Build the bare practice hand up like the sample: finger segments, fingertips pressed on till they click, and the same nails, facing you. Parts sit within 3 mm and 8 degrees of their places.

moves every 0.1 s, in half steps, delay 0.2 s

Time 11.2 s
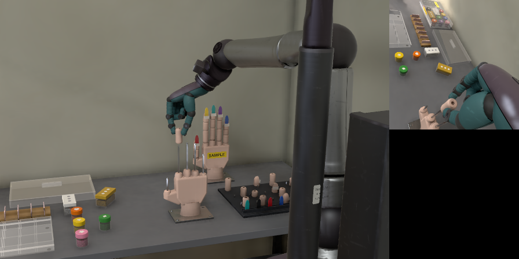C515 R490592585491598485411499546006t515531625i516560626m506544567r490542560l478541554e567529509

R503520497
R503526499
R503542499
R503556499
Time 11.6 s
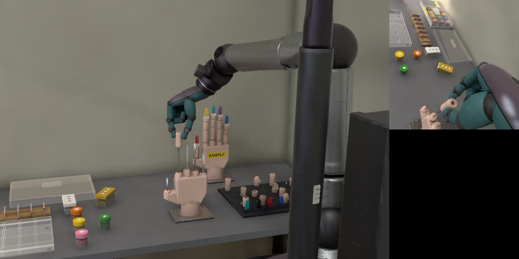C515 R490595585490598485411498546006t515531625i516560626m506544567r490542560l478541554e567529509

R503572499
R503576499
R503568499
R503554497
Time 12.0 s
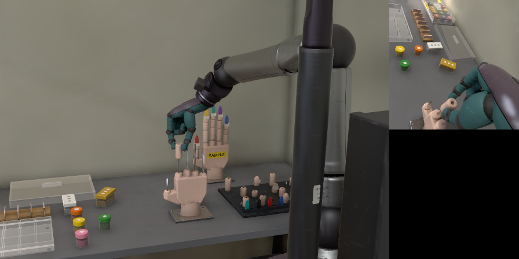C515 R490605585490598485411498546006t515531625i516561626m506544567r490542560l478541554e567530512

R503532497
hold
hold
hold
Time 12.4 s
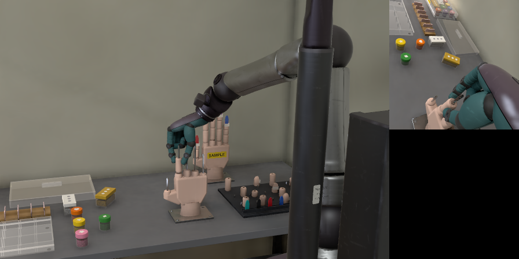C515 R490612585490598485411498546006t515531625i516561626m506544567r490542560l478541554e567530514

hold
Rt500503499i500497499
Rt500499500i500499500
R503498499t500498500i500502500
Rt500496500i500504500
Rt500492500i500509499m500500502r500499501l500500501
Rt500495500i499508499m500499503r500498503l501499503
Ri499504499m500498504r500499504l501498503
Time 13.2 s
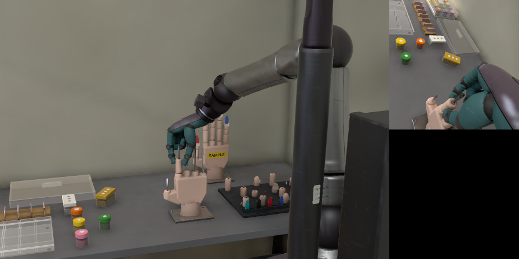C515 R490613585490598485411498546010t515529625i516563626m506544567r490542560l478541555e567530514

Rm500499504r500499504l501499503
R503498499t500501500i500499500m500500502
R503494499m500500502r500500502l500500502
R503480499i500499500m500501502
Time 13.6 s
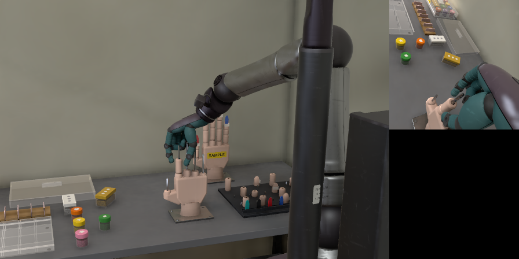C515 R490613585490598485411498546017t515524625i515569625m507543572r490540564l479539558e567530514

R503458499
R503428499499502502500
R502396501
R509392509497504503500
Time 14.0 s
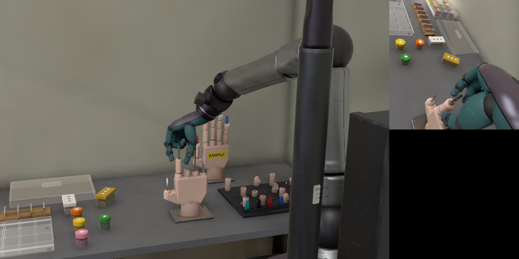C515 R490607585490598485411498547016t515525625i515569625m507544574r490540566l478539560e567530513

R521410521494506504500
R539450544491508505500
R559492568488510508500
R575530586485510509500
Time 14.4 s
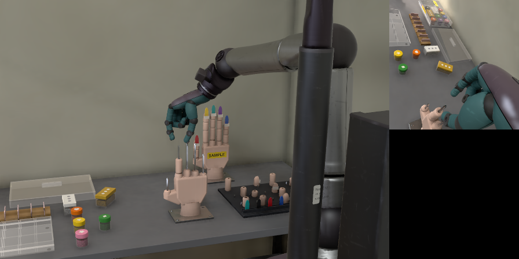C515 R493593588488598483413498549016t515525625i515569625m507544574r490540566l478539560e568530510

R584556597484512510500
R585572598484514510500
R583584594482514510500
R582590592482516510500
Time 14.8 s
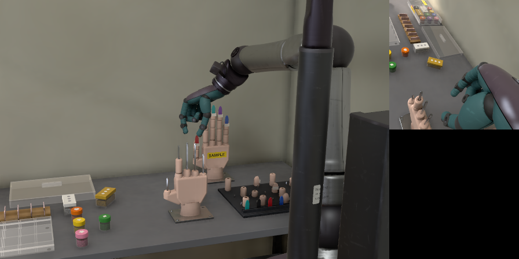C515 R503598600483596477416498554016t515525625i515569625m507544574r490540566l478539560e569532521

R578594590482516510500
R577598587484516510500
R574604584484514510500
R567606574487514509500
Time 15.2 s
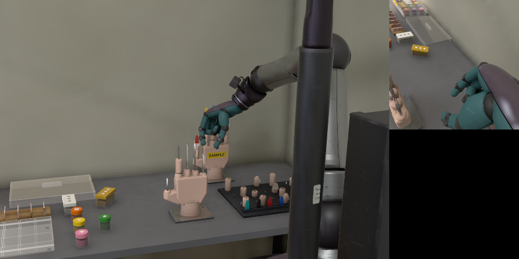C515 R515612615475592469421499561016t515525625i515569625m507544574r490540566l478539560e572538537

R559604564488512508500
R544594548490510507500
R528578530
R515556516
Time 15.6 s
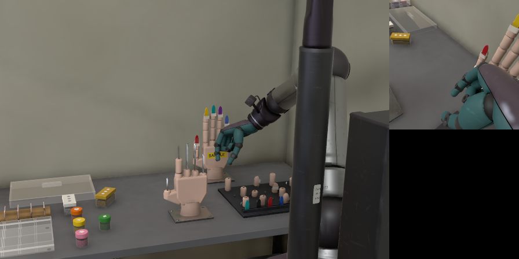C515 R525628626468588464425500566016t515525625i515569625m507544574r490540566l478539560e577548551

hold
hold
hold
R501500498
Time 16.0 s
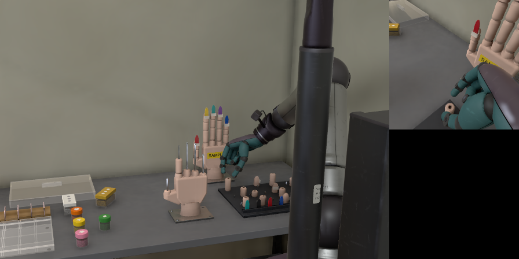C515 R528637629466587463426500568016t515525625i515569625m507544574r490540566l478539560e578552556

R501500498
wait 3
R499498497
hold
hold
R496512498
R496524500
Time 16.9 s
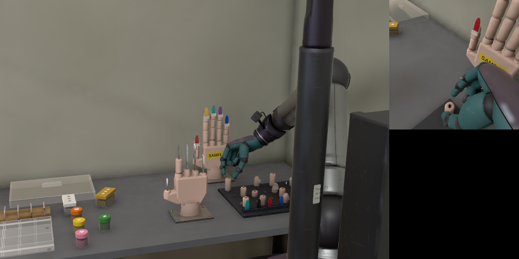C515 R528637629466587463426500568016t515525625i515569625m507544574r490540566l478539560e578552555

R496532500
R498530499
R499520497
hold
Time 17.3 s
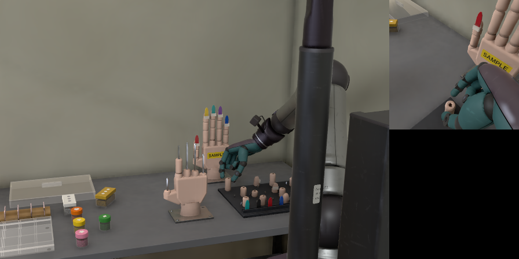C515 R527642630466587463426500568016t515525625i515569625m507544574r490540566l478539560e578553557

hold
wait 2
Rt500506500i500495500
hold
Rt500506500i500495500
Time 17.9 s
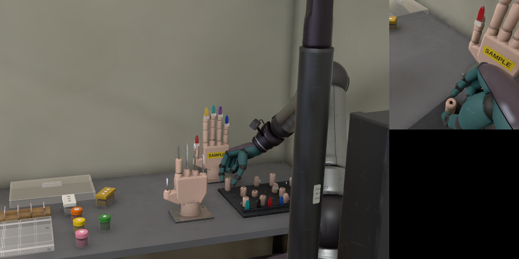C515 R527643629466587463426500568016t515525625i515569625m507544574r490540566l478539560e579554558

Rt500505500i501495500
Rt500505500i501495500
Rt500505500i501495500
Rt500504499i500497499
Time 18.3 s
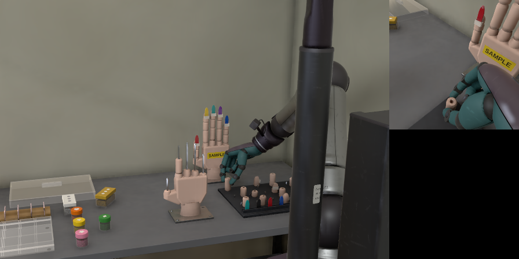C515 R527643629466587463426500568006t515532625i516563626m507544574r490540566l478539560e579554558

Rt501508497i501493497m500500497r500500498l501500498
R501494498t501509497i501492497r500500497
R501482498t500510497i501490497m500500497l501501497
R496464494m500500497r500500497
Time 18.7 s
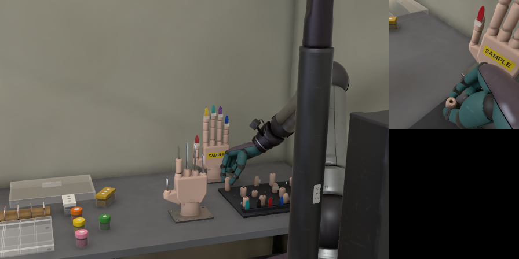C515 R527643629466587463426500568004t515534624i516562625m507544572r490540564l479539558e579554558

R489444482m500500497r500500497l501500497
R474424464t501510497m500500497l500500498
R461406445t502510497m500500497r500500497l500500498
R452394432m500500497l500500498
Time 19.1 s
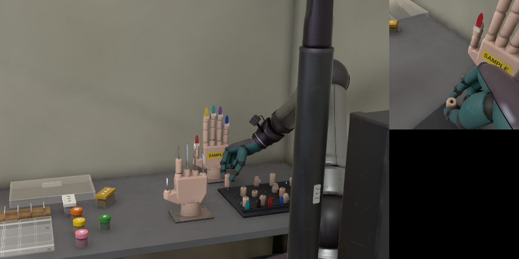C515 R526638628466587463427500568004t514534624i515561625m507544569r490540561l479540555e578550554

R448386426
R446384421m500500497r500501497l500501498
R446384421
R445386418
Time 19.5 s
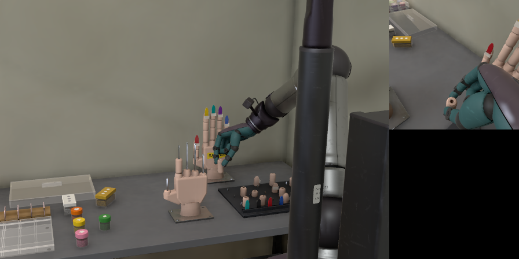C515 R518621618466587463427500568004t515534624i515562625m507544566r490540559l479540553e574540540

R443388417m500501498r500501499l500501499
R441390416
R438394413
R439410411r500501499
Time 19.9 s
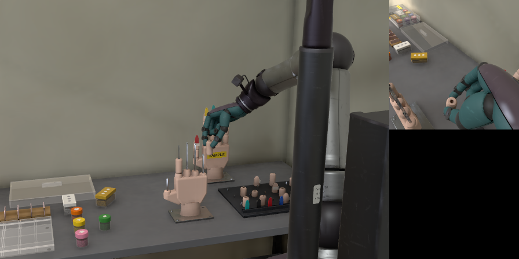C515 R509603606466587464427500568004t515534624i515562625m507545563r490541557l478541552e571533525

R441432412
R450462425
R465490447
R481508469
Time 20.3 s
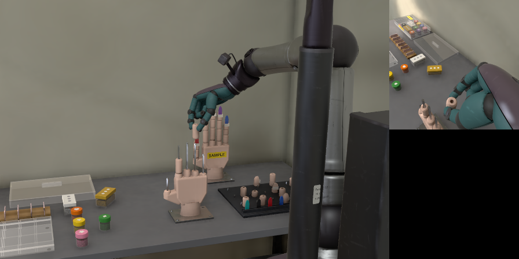C515 R499590592466587463426500568004t515534624i515562625m507545563r490542556l478542551e569530512

R491510485
hold
hold
hold
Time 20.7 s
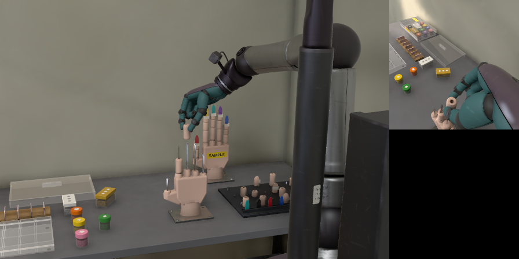C515 R496590587466587463426500568004t515534624i515562625m507545563r490542556l478542551e569530510

R506504496
R509508495
R508512497
R505516498
R503520499
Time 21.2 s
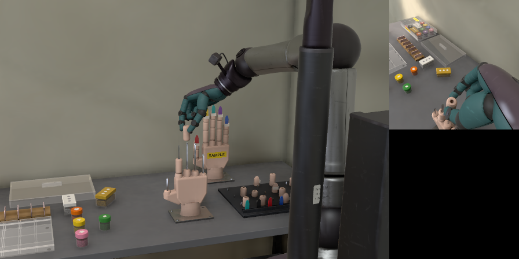C515 R496591587467587463426500568004t515534624i515562625m507545563r490542556l478542551e569529509

R501526498
R502540496
R502556496
R503570497
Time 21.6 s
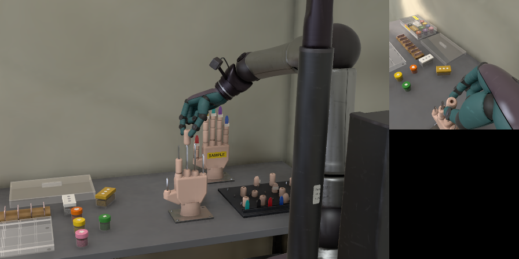C515 R496595587466587463426500568004t515534624i515562625m507545563r490542556l478542551e569530511

R503578499
R503570499
R503554499
R503532497
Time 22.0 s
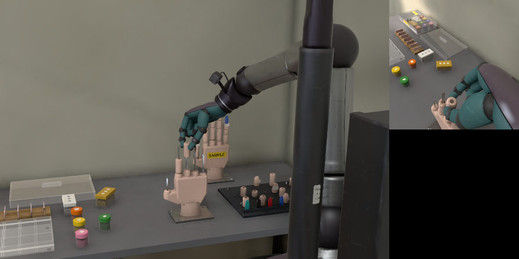C515 R496605587466587463426500568004t515534624i515562625m507545563r490542556l478542551e569530514

hold
hold
hold
hold
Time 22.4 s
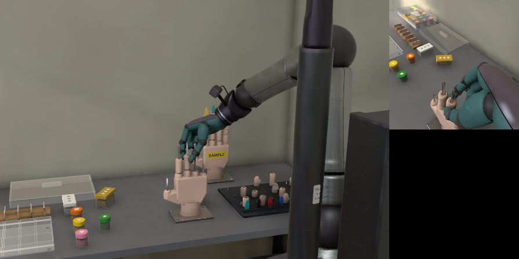C515 R496611586466587463426500568004t515534624i515562625m507545563r490542556l478542551e569531516

R501498498t501504499i501495499
Rt500499500i500499500
Rt500498500i500502500
Rt500496500i500504500
R503498499t500492500i499507500m500500502r500499502l500500501
